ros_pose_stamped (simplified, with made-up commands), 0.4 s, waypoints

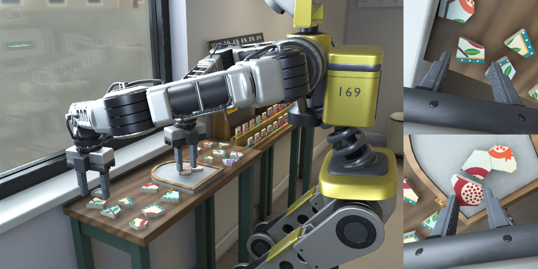R 354 50 55, 0 0 -100, -54 -84 0, 35. L 511 265 42, 0 0 -100, -100 -5 0, 56. Base. Camera -106 953 488, 39 -86 -32, -91 -40 -3
right_pose: {position: {x: 0.3538, y: 0.0496, z: 0.0547}, orientation: {x: 0.960, y: -0.279, z: 0.001, w: 0.000}}
right_gripper: {position: 0.0352}
left_pose: {position: {x: 0.5108, y: 0.2646, z: 0.0424}, orientation: {x: 0.723, y: -0.691, z: 0.000, w: 0.001}}
left_gripper: {position: 0.0556}
base: {forward: 0.0000, left: 0.0000, turn_left: 0.000}

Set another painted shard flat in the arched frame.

right_pose: {position: {x: 0.3522, y: 0.0487, z: 0.0488}, orientation: {x: 0.960, y: -0.279, z: 0.001, w: 0.001}}
right_gripper: {position: 0.0303}
left_pose: {position: {x: 0.5106, y: 0.2643, z: 0.0373}, orientation: {x: 0.724, y: -0.690, z: 0.000, w: 0.000}}
